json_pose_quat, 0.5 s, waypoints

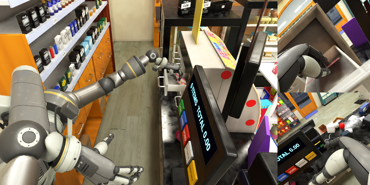R 420 -104 1387, 43 74 -52, 69 -64 -35, 81, tips 13 -10 103, 18 89 104, 3 90 105, -11 90 102, -24 88 86. L 630 600 1137, 36 -7 -93, -93 6 -36, 2, tips 13 -32 105, 20 -47 105, 5 -47 106, -9 -36 47, -18 -35 43. Camera 478 -373 1755, -6 80 -59, 100 6 -2
{"right": {"position": [0.420, -0.104, 1.387], "rotation": [0.327, -0.829, -0.269, -0.366], "gripper": 0.081, "thumb": [0.013, -0.010, 0.103], "index": [0.018, 0.089, 0.104], "middle": [0.003, 0.090, 0.105], "ring": [-0.011, 0.090, 0.102], "little": [-0.024, 0.088, 0.086]}, "left": {"position": [0.630, 0.600, 1.137], "rotation": [0.108, -0.668, 0.720, -0.152], "gripper": 0.002, "thumb": [0.013, -0.032, 0.105], "index": [0.020, -0.047, 0.105], "middle": [0.005, -0.047, 0.106], "ring": [-0.009, -0.036, 0.047], "little": [-0.018, -0.035, 0.043]}}

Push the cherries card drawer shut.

{"right": {"position": [0.421, -0.104, 1.387]}, "left": {"position": [0.620, 0.599, 1.119], "rotation": [0.052, -0.685, 0.723, -0.074], "gripper": 0.030, "thumb": [0.013, -0.017, 0.105], "index": [0.020, -0.060, 0.105], "middle": [0.005, -0.060, 0.105], "ring": [-0.008, -0.034, 0.055], "little": [-0.018, -0.033, 0.047]}}
